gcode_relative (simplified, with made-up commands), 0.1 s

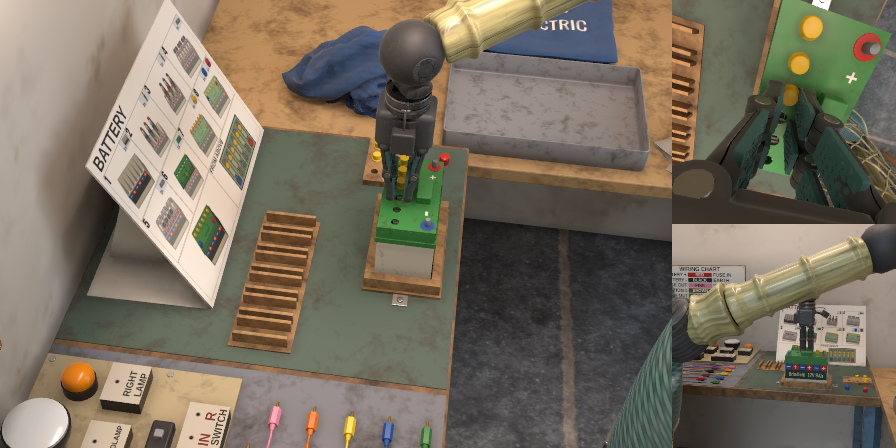R 631 -258 146, 1 -1 -100, -91 -42 0, 12. Camera 124 715 1133, 38 -60 -70, -83 -55 2

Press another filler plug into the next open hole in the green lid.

G91 G1 X0.0 Y0.2 Z-4.1 A0.1 B0.2 C0.0 S0.0
